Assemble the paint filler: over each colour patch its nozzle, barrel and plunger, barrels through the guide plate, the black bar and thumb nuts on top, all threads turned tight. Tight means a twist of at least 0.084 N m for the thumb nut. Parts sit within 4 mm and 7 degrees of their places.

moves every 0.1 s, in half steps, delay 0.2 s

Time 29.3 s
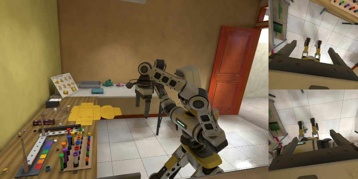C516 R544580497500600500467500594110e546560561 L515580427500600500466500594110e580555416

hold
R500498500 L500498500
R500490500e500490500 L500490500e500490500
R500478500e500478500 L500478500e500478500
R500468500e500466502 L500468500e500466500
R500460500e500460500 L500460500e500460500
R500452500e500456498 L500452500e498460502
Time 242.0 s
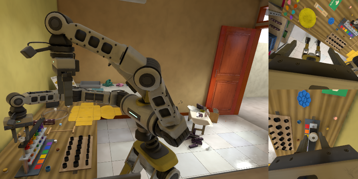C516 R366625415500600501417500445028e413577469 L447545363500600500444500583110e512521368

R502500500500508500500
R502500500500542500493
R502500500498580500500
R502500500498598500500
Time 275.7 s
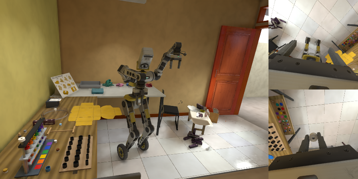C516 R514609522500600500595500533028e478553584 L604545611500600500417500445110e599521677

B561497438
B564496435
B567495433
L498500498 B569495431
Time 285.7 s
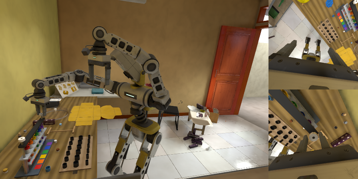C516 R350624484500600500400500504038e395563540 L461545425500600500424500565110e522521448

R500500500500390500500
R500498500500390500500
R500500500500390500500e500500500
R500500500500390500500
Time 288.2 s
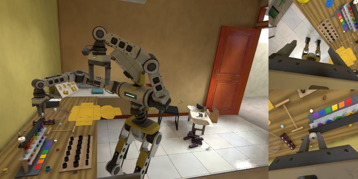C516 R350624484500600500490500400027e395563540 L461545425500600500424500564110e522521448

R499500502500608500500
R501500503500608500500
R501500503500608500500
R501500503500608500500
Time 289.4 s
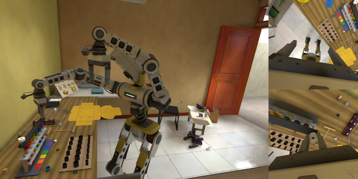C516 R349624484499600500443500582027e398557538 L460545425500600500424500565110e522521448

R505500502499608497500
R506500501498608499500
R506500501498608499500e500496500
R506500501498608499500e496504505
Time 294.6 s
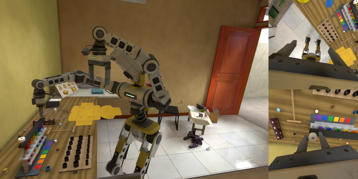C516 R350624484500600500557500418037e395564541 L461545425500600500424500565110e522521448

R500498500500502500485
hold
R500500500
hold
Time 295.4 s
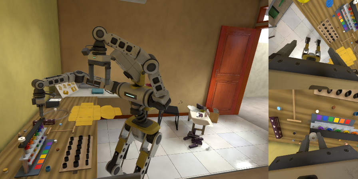C516 R350625485500600500553500415027e395564540 L461545426500600500424500565110e522521448

R500500500500610500500
R500500500500610500500
R500500500500610500500
R501500503500610500500
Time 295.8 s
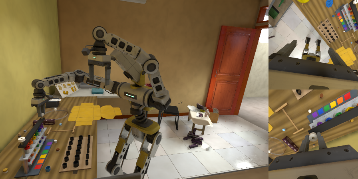C516 R350625484500600500478500403027e395562540 L461545425500600500424500564110e522521448

R501500503500610500500
R501500503500610500500
R501500503500610500500
R501500503498612499500
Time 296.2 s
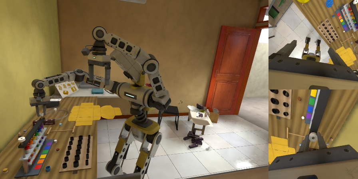C516 R350625484500600500413500450027e396561539 L461545425500600500424500564110e522521448

R503500503498612499500e505484498
R503500503500610500500
R503500503500610500500
R503500503500610500500
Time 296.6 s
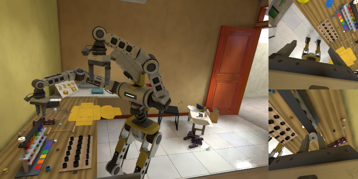C516 R350625484500600500405500530027e397558538 L461545425500600500424500564110e522521448

R505500502501610498500
R505500502499610497500
R505500502500610500500
R505500502500610500500e503492499
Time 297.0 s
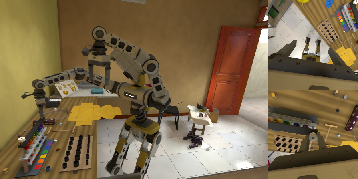C516 R349625484500600500457500590027e398556537 L460545425500600500424500565110e522521448

R505500502499610497500
R506500501499610497500e498502504
R504500500498610499500
R504500500498610499500e498502504
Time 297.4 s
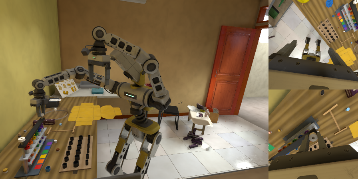C516 R349625485499600500537500593027e399555536 L460545425500600500424500565110e522521448

R504500500498610499500
R504500500498610499500
R504500500498610499500e498502504
R503500499498610499500
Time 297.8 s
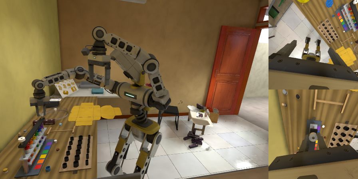C516 R350625485500600501593500536027e399555535 L461545425500600500424500564110e522521448

R503500499497602501500
R503500499499564502500
R503500499500524500500
hold
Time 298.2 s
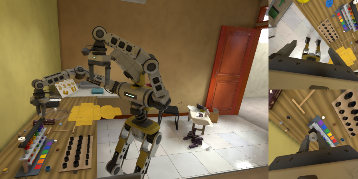C516 R350625485500600500593500462027e399555535 L461545425500600500424500565110e522521448

hold
R503500499499498502510
hold
hold
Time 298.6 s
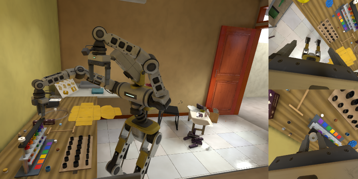C516 R350625485500600500590500457029e399554535 L461545425500600500424500565110e522521448

hold
R500500500500492500500
R500500500500456500500
R500500500500418500500
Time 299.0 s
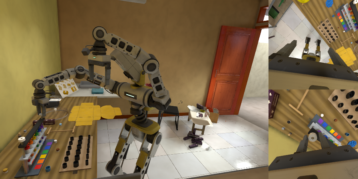C516 R350625484500600500591500459037e399554535 L461545425500600500424500565110e522521448

R500502500500400500500
R500500500500396500500
R500500500502394501500
R499500502502394501500
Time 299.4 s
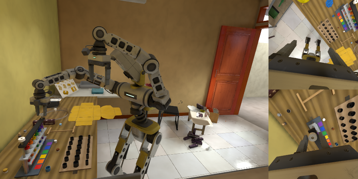C516 R350625484500600500599500517037e398556537 L461545425500600500424500565110e522521448

R502500501500394500500
R500500500500396500500
R500500500500396500500
R500500500500394500500
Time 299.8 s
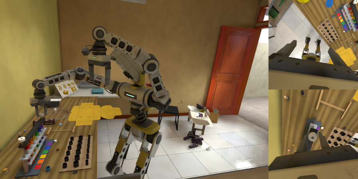C516 R350625484500600500557501582037e397558539 L461545425500600500424500565110e522521448

R499500502502394501500
R500500500502396501500
R500500500500396500500
R499502502500396500500
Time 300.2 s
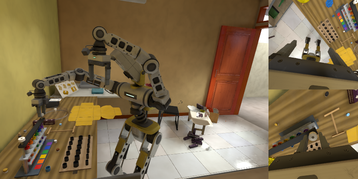C516 R350625485500600500482500598037e396560540 L461545425500600500424500565110e522521448

R499500502502394501500
R500500500502394501500
R500500500500396500500
R500500500500396500500
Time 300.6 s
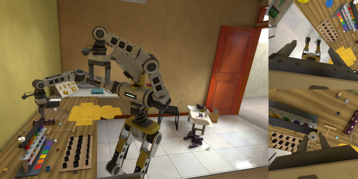C516 R350625485500600500418500557037e395562541 L461545425500600500424500565110e522521448

R500500500500394500500e501498498
R500500500500394500500
R498498499502396501500
R500500500502396501500
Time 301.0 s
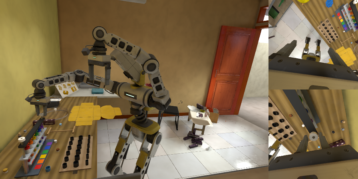C516 R350625485500600500402500482037e395563541 L461545425500600500424500565110e522521448

R499500497500394500500e503498499
R500500500500402500500
R500500500500438500500
hold
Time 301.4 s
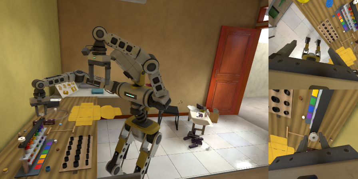C516 R350625485500600500442500418037e395563540 L461545425500600500424500565110e522521448

hold
hold
R500500500500500500485
hold
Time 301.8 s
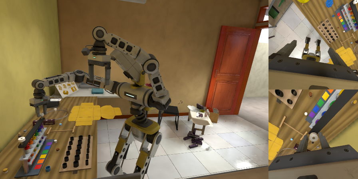C516 R350625485500600500458500409037e395563540 L461545425500600500424500565110e522521448

hold
hold
R499500502500524500494
R501500503500566500500
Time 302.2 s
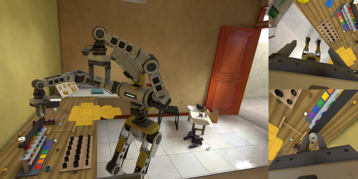C516 R350625484500600500458500409027e395563540 L461545425500600500424500564110e522521448

R501500503500596500500
R501500503500604500500
R501500503500606500500
R502500505500608500500
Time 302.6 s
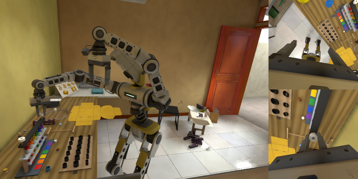C516 R350625484500600500414500449027e396562540 L461545425500600500424500564110e522521448

R502500505500608500500
R503500503500606500500
R505500504500606500500e506484496
R505500504500608500500
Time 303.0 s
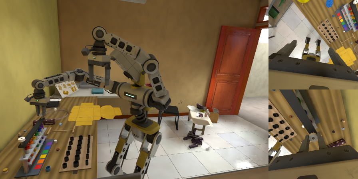C516 R349625484500600500403500525027e396560539 L461545425500600500424500564110e522521448

R505500504501608498500
R505500504501608498500
R507500503500606500500
R507500503500606500500
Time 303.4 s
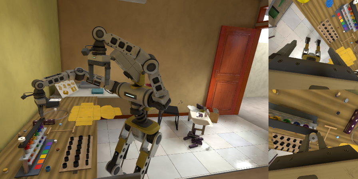C516 R349625484500600500450500586027e397558538 L461545425500600500424500565110e522521448

R507500503499606497500
R508500501499606497500
R506500501499608497500
R506500501499608497500e502496496
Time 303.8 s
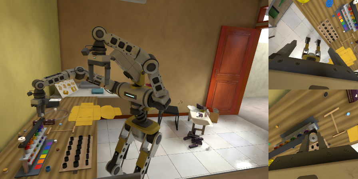C516 R349625485499600500525500597027e398555537 L460545425500600500424500565110e522521448

R507500499499606497500e498504504
R507500499498606499500
R505500498498606499500
R505500498496608498500e498502505
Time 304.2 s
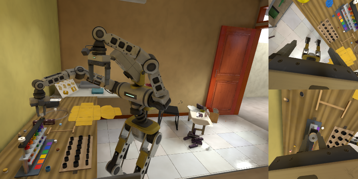C516 R349625485499600501586500551027e399555536 L460545425500600500424500564110e522521448

R503500497498608499500
R503500499498608499500
R504500502498588499500
R505500504500546500493
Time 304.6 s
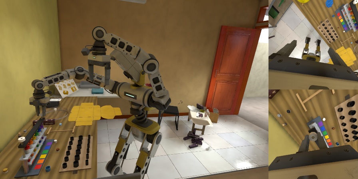C516 R349625484500600500597500477029e399555535 L460545425500600500424500564110e522521448

R504500502500516500492
R504500502
R504500502501504498504
hold
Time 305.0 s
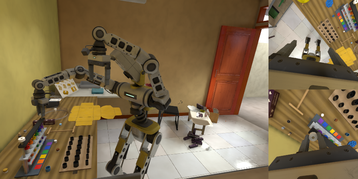C516 R349625484500600500591500459027e399554535 L461545425500600500424500565110e522521448

hold
R504500502500504500540
R504500502500504500540
R500500500500502500540
R500500500500500500540
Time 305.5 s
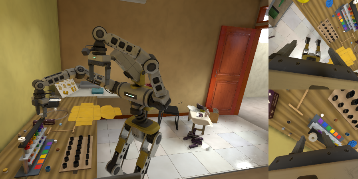C516 R350625485500600500590500457067e399554535 L461545425500600500424500565110e522521448

R500500500500500500525
hold
hold
R501494498
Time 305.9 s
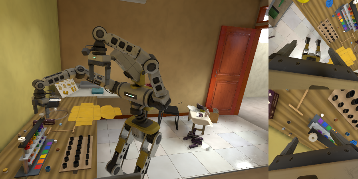C516 R350625485500600500590500457110e399554535 L461545425500600500424500565110e522521448

R501486498
R500472500
R502460501500498500500
R502458501500490500500
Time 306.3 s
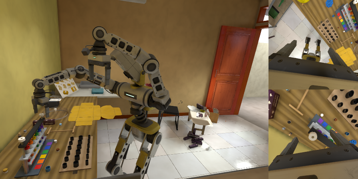C516 R350622485500600500590500457110e400553535 L461545425500600500424500564110e522521448

R506464501501482498500
R518468504500476500500
R532472508500470500500
R544480513500466500500
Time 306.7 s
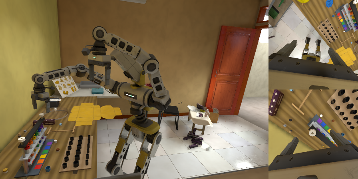C516 R352614485500600500595500468110e401550537 L461545425500600500424500565110e522521448

R555490514500466500500
R562496514500466500500
R563496515501468498500
R562496514501468498500
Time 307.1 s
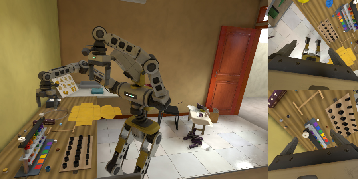C516 R363611488499600500600500493110e403544547 L461545425500600500424500565110e522521448

R555498514500470500500
R543500511500478500500
R530500507500486500500
R514500502501492498500
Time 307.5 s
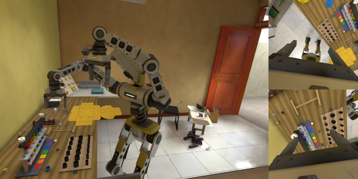C516 R375610490499600500599501514110e405542555 L461545425500600500424500565110e522521448

R504498502
hold
R500500500
hold
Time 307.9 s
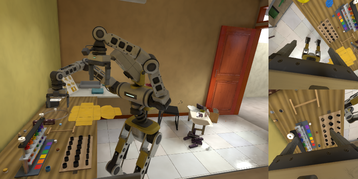C516 R377610491500600500598500518110e405542556 L461545425500600500424500565110e522521448

hold
hold
hold
hold
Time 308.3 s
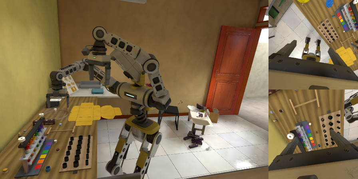C516 R377610491500600500598500518110e405542556 L461545425500600500424500565110e522521448

hold
hold
hold
hold
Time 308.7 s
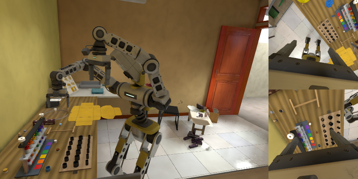C516 R377610491500600500598500518110e405542556 L461545425500600500424500565110e522521448

done
